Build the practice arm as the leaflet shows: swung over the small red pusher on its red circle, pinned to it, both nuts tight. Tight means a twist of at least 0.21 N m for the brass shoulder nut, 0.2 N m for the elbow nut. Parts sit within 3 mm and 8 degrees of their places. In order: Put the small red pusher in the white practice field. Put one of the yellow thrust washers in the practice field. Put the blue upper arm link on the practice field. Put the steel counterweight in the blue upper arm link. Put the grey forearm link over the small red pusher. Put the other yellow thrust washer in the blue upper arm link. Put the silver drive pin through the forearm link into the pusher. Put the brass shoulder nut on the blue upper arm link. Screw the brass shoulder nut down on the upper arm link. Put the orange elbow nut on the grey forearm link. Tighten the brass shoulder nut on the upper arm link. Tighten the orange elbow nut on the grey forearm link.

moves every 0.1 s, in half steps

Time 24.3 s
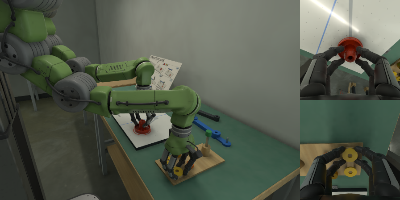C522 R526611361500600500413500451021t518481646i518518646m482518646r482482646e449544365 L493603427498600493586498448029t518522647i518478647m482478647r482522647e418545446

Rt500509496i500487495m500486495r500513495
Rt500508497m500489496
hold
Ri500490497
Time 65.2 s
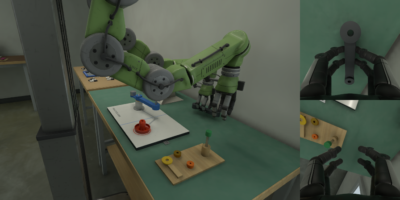C522 R573576398500600500564500577041t519471647i518528646m482528647r482472647e504538374 L581604476500600501574499567019t518517646i518482646m482482646r482518646e504538466

R538526404500528500500 L464412512500512500500
R542530399499530498500 L440412523498520501500
R542530399499530498500 L420418533499528502500
R539526402499528498500 L409424540501534502500
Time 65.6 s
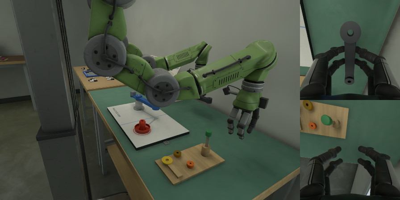C522 R583583376499600501579500561041t519471647i518528646m482528647r482472647e508540369 L568586482502600500584499554019t518517646i518482646m482482646r482518646e495542467

R534522414499526498500 L400446543501536502500
R528516430498522499500 L396468544499536504500
R518508453498514499500 L396484544499536504500
R509502475499508498500 L400494544501536504500
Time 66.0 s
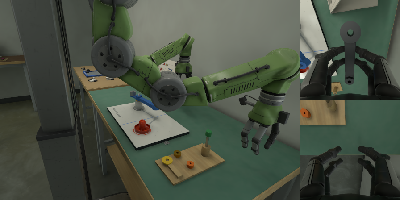C522 R588586363499600501587500550041t519471647i518528646m482528647r482472647e513541365 L546580491502600500595498530019t518517646i518482646m482482646r482518646e479544468

R503500489 L411500539501532504500
L428502531501526504500
R498500501 L452502520501516502500
L472500512499510502500
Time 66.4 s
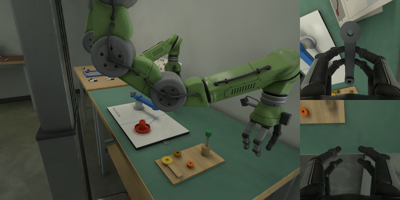C522 R589586363500600500587500549041t519471647i518528646m482528647r482472647e514542364 L533580496501600500599499514019t518517646i518482646m482482646r482518646e467544467

L489500505
hold
Re498492501 Le490468494
hold
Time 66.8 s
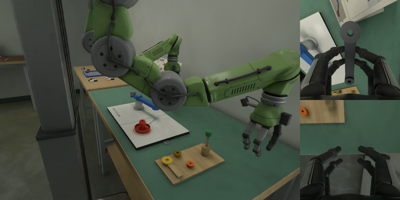C522 R589586363500600500587500549041t519471647i518528646m482528647r482472647e514541364 L533580497500600500599500513019t518517646i518482646m482482646r482518646e466543467

hold
hold
B495503500
L498498501 B485509499
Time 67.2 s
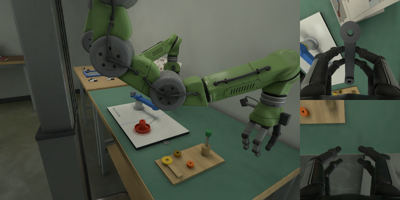C522 R588587363500600500587500549041t519471647i518528646m482528647r482472647e513541365 L532580497500600500599500513019t518517646i518482646m482482646r482518646e466543467

B474516499
B464521499
B456526499
B450530499
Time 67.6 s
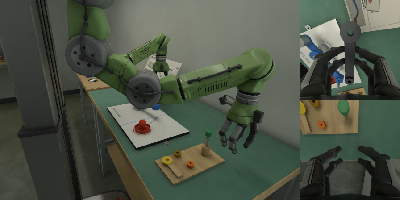C522 R568586366500600500587500549041t519471647i518528646m482528647r482472647e496541368 L513580500500600500599500513019t518517646i518482646m482482646r482518646e449543470

B446533499
B444534498
B444534498
B447532498
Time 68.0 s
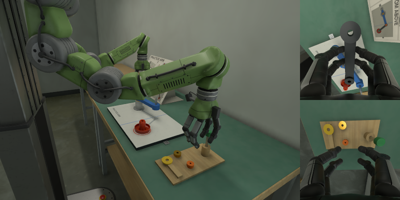C522 R541586371500600500588500548041t519471647i518528646m482528647r482472647e469541373 L486580506500600499599500512019t518517646i518482646m482482646r482518646e423543476

B451529499
B458525499
B466520499
B476514499
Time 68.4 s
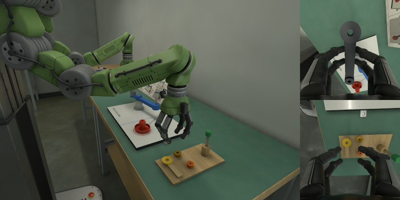C522 R521585375500600500588500548041t519471647i518528646m482528647r482472647e448541377 L466580510501600499599500512019t518517646i518482646m482482646r482518646e403543480

B486508500
hold
hold
hold
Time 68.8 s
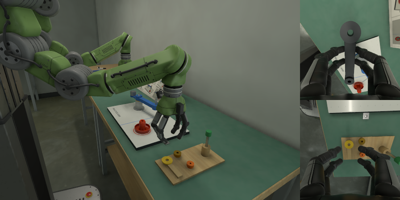C522 R520586375500600500588500548041t519471647i518528646m482528647r482472647e444541378 L465580510500600499599500512019t518517646i518482646m482482646r482518646e398543481

hold
hold
R490494501
hold
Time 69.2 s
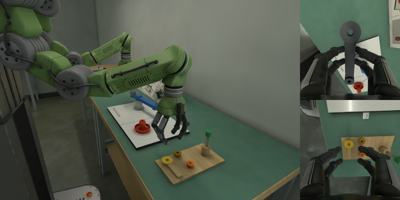C522 R519586375500600500588500548041t519471647i518528646m482528647r482472647e444541378 L465580510500600500599500512019t518517646i518482646m482482646r482518646e398543481

hold
hold
hold
R500512500e504516499
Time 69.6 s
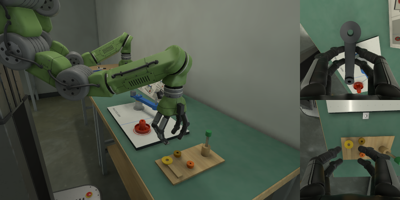C522 R520586376500600500588500548041t519471647i518528646m482528647r482472647e444541378 L465580510500600500599500512019t518517646i518482646m482482646r482518646e398543481

R498524501e500522500
R498542501e498520501
R501554502
R501558502
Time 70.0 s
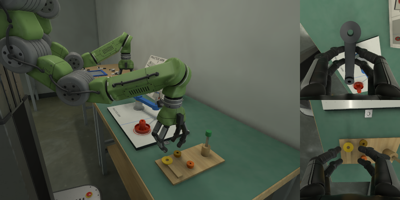C522 R520596376499600500588500548041t519471647i518528646m482528647r482472647e444545378 L465580510500600500599500512019t518517646i518482646m482482646r482518646e398544481

R500548500
R498532501
R496516501
R498504501499498498500
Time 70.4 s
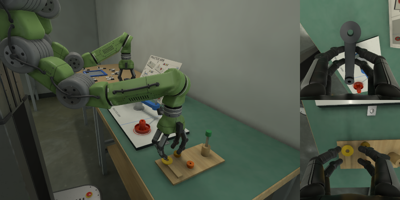C522 R520603376500600500588500548041t519471647i518528646m482528647r482472647e443548378 L465580510500600500599500512019t518517646i518482646m482482646r482518646e399544481

R498500499
hold
hold
hold
R493508496500502500500
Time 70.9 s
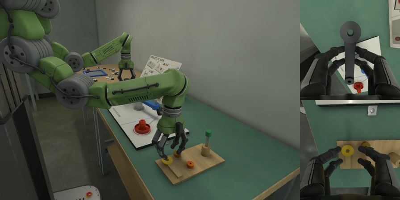C522 R520603376500600500587500549041t519471647i518528646m482528647r482472647e443548378 L465580510500600500599500512019t518517646i518482646m482482646r482518646e399544481

R487518491
R489530491
R495534495
R496528499
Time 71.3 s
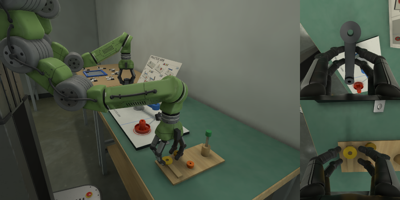C522 R519609374500600500588500548041t519471647i518528646m482528647r482472647e442550378 L465580510500600500599500512019t518517646i518482646m482482646r482518646e399544481

R498516501
R498506501
R498500501
hold
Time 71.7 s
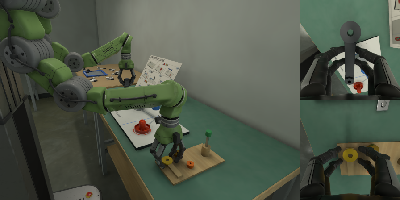C522 R518611374500600500588500548041t519471647i518528646m482528647r482472647e441550378 L465580510500600500599500512019t518517646i518482646m482482646r482518646e399544481

Rt500503500i500498500m500497500r500503500
Rt500509500i500492500m500492500r500509500
Rt500512500i500488500m500488500r500512500
Rt500511500i500488500m500489500r500511500
Rt500503499i500495499m500495499r500505499
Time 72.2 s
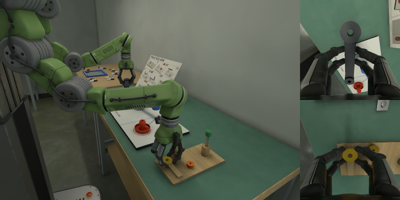C522 R518611374500600500588500548021t519482647i518519647m482519647r482481647e441550378 L465580510500600500599500512019t518517646i518482646m482482646r482518646e399544481

Rt500506498i500492497m500491497r500509497
Rt500509496i500488495m500487494r500513494
Rm500488495
hold
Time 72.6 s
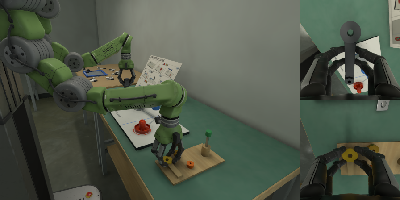C522 R519611374500600500588500548018t519484646i518517646m482517646r482484646e441550378 L465580510500600500599500512019t518517646i518482646m482482646r482518646e399544481

Rt499507497r500511496
hold
R498496501
R498482501
R499462502
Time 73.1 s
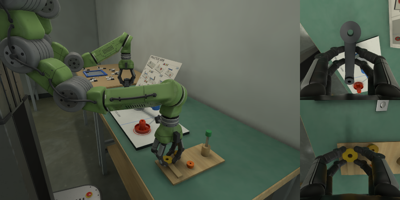C522 R519610374500600500588500548018t519484646i518517646m482517646r482484646e441550378 L465580510500600500599500512019t518517646i518482646m482482646r482518646e399544481

R497436518
R494418539498498501500
R492410569498496501500
R488412593501494502500
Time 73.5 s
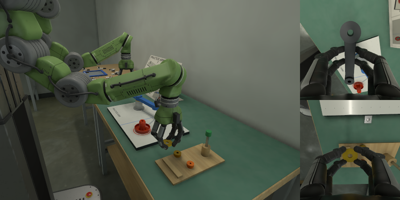C522 R518594382501600499587500549018t519484646i518517646m482517646r482484646e442546380 L465580510500600500599500512019t518517646i518482646m482482646r482518646e399544481

R488414605501494502500
R489422611501494502500
R489440615501492502500e517456539 Le502502501
R488460620501492502500e514462542 Le502504501
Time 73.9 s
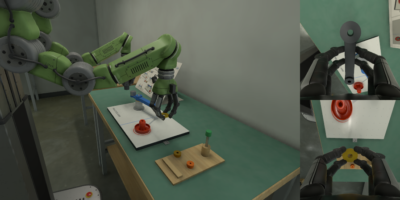C522 R516578405500600499585500553018t519484646i518517646m482517646r482484646e444539388 L465580510500600500599500512019t518517646i518482646m482482646r482518646e399544481

R488480620502492501500e517480545
R488494620502492499500e517494547
R486498620502492499500
R486498620502492499500
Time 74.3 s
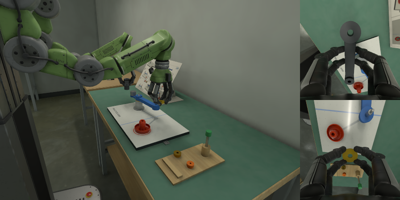C522 R513576431500600499581501558018t519484646i518517646m482517646r482484646e448535398 L465580510500600500599500512019t518517646i518482646m482482646r482518646e399544481

R488498611502492499500
R489498601502494499500
R490502577502496499500
R492506552502496499500
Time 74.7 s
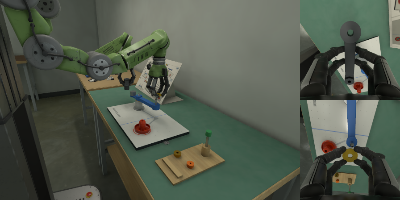C522 R511576453500600499579501562018t519484646i518517646m482517646r482484646e451533409 L465580510500600500599500512019t518517646i518482646m482482646r482518646e399544481

R496508524
R498506507
R498504499
R499500496502500499500
